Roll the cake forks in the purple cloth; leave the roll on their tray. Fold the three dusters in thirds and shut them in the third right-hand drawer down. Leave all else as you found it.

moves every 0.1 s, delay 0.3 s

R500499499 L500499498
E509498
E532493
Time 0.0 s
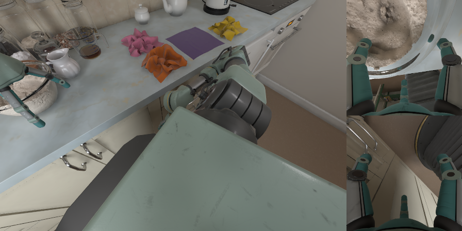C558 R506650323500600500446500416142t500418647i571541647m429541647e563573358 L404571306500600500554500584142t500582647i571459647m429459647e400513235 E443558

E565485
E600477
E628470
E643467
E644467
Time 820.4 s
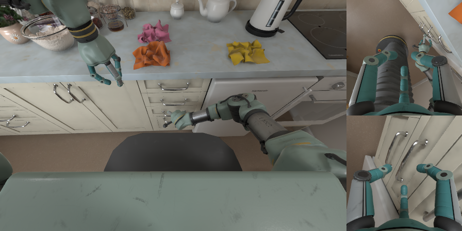C560 R507686356490581558500442581062t500461647i534519646m466519646e567594311 L451579333509600500526498596036t500526646i523487647m478487646e390506293 E500560

hold
R501499500
R501499500
hold
R501499500
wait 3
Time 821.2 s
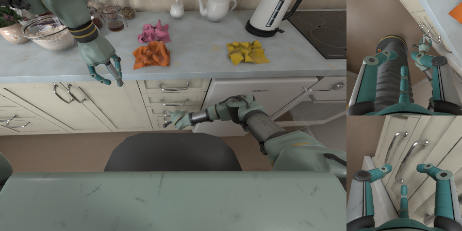C560 R507686356490581558500442581062t500461647i534519646m466519646e567594311 L451579333509600500526498596036t500526646i523487647m478487646e390506293 E500560

R500502501
R500505504500500499500
R499511507
R499514510500501498500
R499517511500501498500
R498517512500501498500
R499517512499501498500
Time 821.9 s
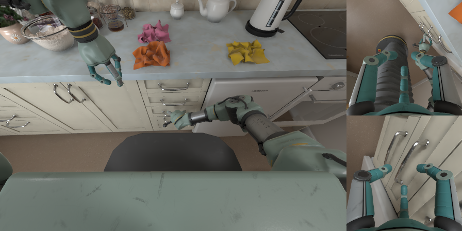C560 R507689358491581558500442581062t500461647i534519646m466519646e564596310 L451579333509600500526498596036t500526646i523487647m478487646e390506293 E500560

R498516512
R499513510499501498500e476505495
R499510507e480504496
R500505504e486502497
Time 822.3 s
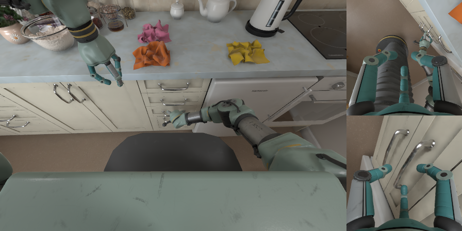C560 R506696363494582557499442582062t500461647i534519646m466519646e557599308 L451579333509600500526498596036t500526646i523487647m478487646e390506293 E500560

hold
hold
hold
hold
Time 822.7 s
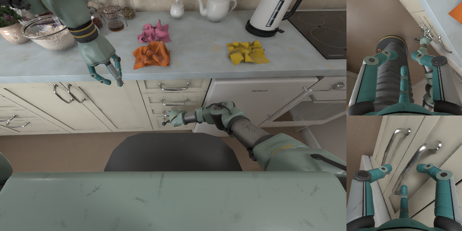C560 R506699365495582557499443582062t500461647i534519646m466519646e552600307 L451579333509600500526498596036t500526646i523487647m478487646e390506293 E500560

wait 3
R500498498
hold
hold
R501498499
hold
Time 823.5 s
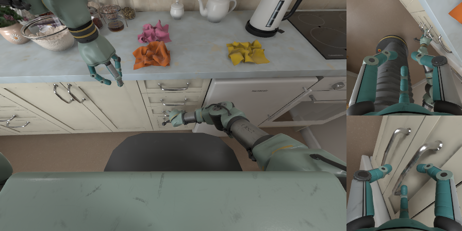C560 R506699365495582557499443582062t500461647i534519646m466519646e552600307 L451579333509600500526498596036t500526646i523487647m478487646e390506293 E500560

hold
Rt500505500i496498500m504498500
hold
Rt500505500i496498500m504498500
Rt500505500i496498500m504498500
Rt500505500i496498500m504498500
